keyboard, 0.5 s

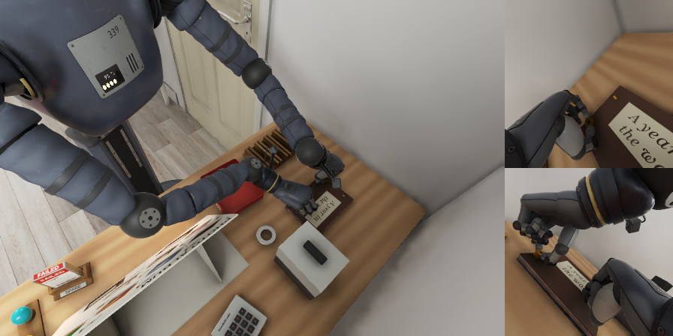R 195 720 351, 48 85 -20, 77 -52 -36, 0, tips 21 44 80, 17 47 124, 6 44 75, -10 40 66, -22 39 60. L 265 725 456, 1 100 0, -88 0 -47, 7, tips 17 -30 107, 18 -62 108, 7 -43 66, -9 -39 59, -21 -39 53. Base. Camera 743, 3 82 57, 100 -3 0

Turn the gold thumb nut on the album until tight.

R> index -1 4 1 L> d1 e58 x7 thumb -1 4 3 index 0 -3 3 middle 0 -1 -3 ring -1 -2 -1 little 0 -1 -1
